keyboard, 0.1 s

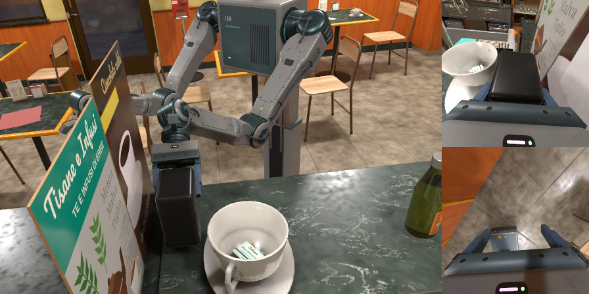R -490 669 1047, 0 100 0, -76 0 65, 110. L -137 505 605, 6 50 -86, -100 0 -6, 80. Camera 1753, -4 54 84, 100 8 0

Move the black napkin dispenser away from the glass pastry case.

L> r1 w1 x18
